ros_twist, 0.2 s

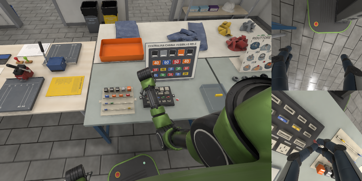R 521 -256 881, -11 20 -97, -43 87 23, 0, tips 0 -5 144, 12 8 147, -12 2 145. L 129 253 720, 4 2 -100, -99 11 -4, 126, tips 0 75 145, 12 -74 147, -12 -74 147. Base. Head -21 56. Camera 98 -25 1655, 52 -20 -83, -35 -94 0

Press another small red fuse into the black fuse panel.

right_twist: {linear: {x: -0.015, y: -0.055, z: -0.061}, angular: {x: 0.01, y: 0.01, z: -0.02}}
right_gripper: {position: 0.000}
right_thumb: {thumb_x: 0.000, thumb_y: 0.000, thumb_z: 0.000}
right_index: {index_x: 0.000, index_y: 0.000, index_z: 0.000}
right_middle: {middle_x: 0.000, middle_y: 0.000, middle_z: 0.000}
left_twist: {linear: {x: 0.000, y: 0.000, z: 0.000}, angular: {x: 0.00, y: 0.00, z: 0.00}}
left_gripper: {position: 0.126}
left_thumb: {thumb_x: 0.000, thumb_y: 0.000, thumb_z: 0.000}
left_index: {index_x: 0.000, index_y: 0.000, index_z: 0.000}
left_middle: {middle_x: 0.000, middle_y: 0.000, middle_z: 0.000}
cmd_vel: {linear: {x: 0.000, y: 0.000}, angular: {z: 0.00}}
head: {pan: 0.00, tilt: 0.00}
